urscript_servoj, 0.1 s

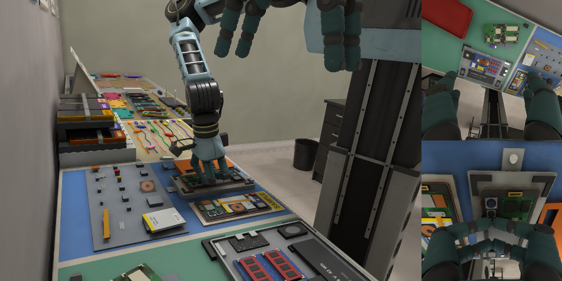R joints 46 70 -99 121 -123 60 -12, 242 -257 18, -16 5 -98, -32 -95 0, 0, tips 19 -8 109, 19 8 109, -19 6 108, -19 -6 108. L joints 89 19 -76 93 -90 104 -16, 449 22 350, 0 0 -100, 0 -100 0, 112, tips 19 66 131, 19 -66 131, -19 -66 131, -19 66 131. Torso joints 809. Base. Camera 726 201 356, -68 -66 -32, -71 70 7
servoj([0.8072, 1.2260, -1.7252, 2.1137, -2.1395, 1.0470, -0.2080]) # right
rq_move(255) # right
set_thumb([0.019, -0.008, 0.109]) # right
set_index([0.019, 0.008, 0.109]) # right
set_middle([-0.019, 0.006, 0.108]) # right
set_ring([-0.019, -0.006, 0.108]) # right
servoj([1.5572, 0.3325, -1.3307, 1.6288, -1.5722, 1.8077, -0.2763]) # left
rq_move(0) # left
set_thumb([0.019, 0.066, 0.131]) # left
set_index([0.019, -0.066, 0.131]) # left
set_middle([-0.019, -0.066, 0.131]) # left
set_ring([-0.019, 0.066, 0.131]) # left
set_torso([0.809])
set_base([0.000, 0.000, 0.0000])

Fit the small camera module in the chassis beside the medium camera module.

servoj([0.8071, 1.2239, -1.7245, 2.1098, -2.1371, 1.0462, -0.2105]) # right
set_thumb([0.019, -0.005, 0.107]) # right
set_index([0.019, 0.004, 0.106]) # right
set_middle([-0.019, 0.003, 0.105]) # right
set_ring([-0.019, -0.003, 0.105]) # right
servoj([1.5573, 0.3319, -1.3307, 1.6279, -1.5722, 1.8077, -0.2766]) # left
